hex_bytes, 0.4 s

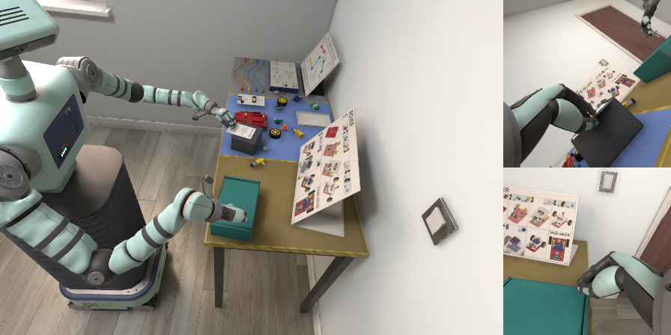R 33 744 477, 25 79 56, 91 0 -41, 0, tips 12 34 104, 18 42 105, 4 41 105. L -18 811 966, 63 64 -43, -53 77 36, 4, tips 13 -30 105, 18 -47 106, 3 -48 106. Base. Camera 1691, 7 74 67, 100 -9 0

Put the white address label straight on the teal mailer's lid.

800800800800800800FFF8008008008008008008008008007F46F075383E8017FBFFF8176D579A7F386A7BD80C8697DD800800800
